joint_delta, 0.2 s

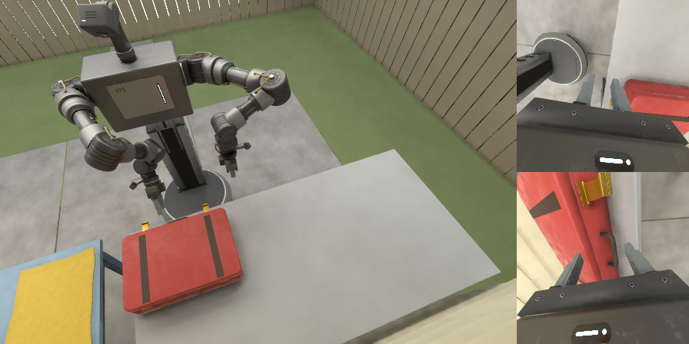R joints 94 -18 -141 122 -81 -49 153, 452 -76 127, 67 0 -74, -74 -1 -67, 76. L joints 102 41 -114 127 -72 -2 78, 416 271 203, 0 0 -100, 100 -9 0, 30. Torso joints 806. Base. Camera 1089 201 1146, -55 16 -82, 32 95 -3

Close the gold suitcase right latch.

R499515505487520498462500 L496497499482502504486500 B472500500
